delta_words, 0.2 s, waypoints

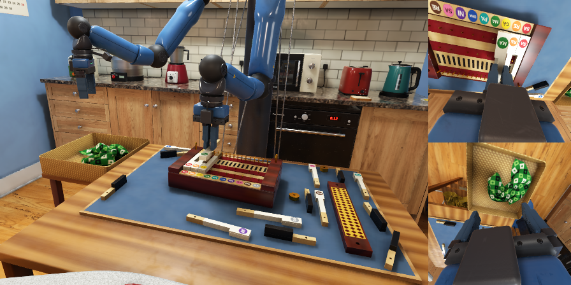R -465 173 1002, 0 100 0, -15 0 99, 94. L -4 277 759, -1 100 0, -94 -1 33, 11. Base. Camera 401, 1 33 94, 100 -3 0

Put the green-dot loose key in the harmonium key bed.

R right 0 ccw 1 L right 19 down 12 near 4 tipaway 0 close 5 B500500500
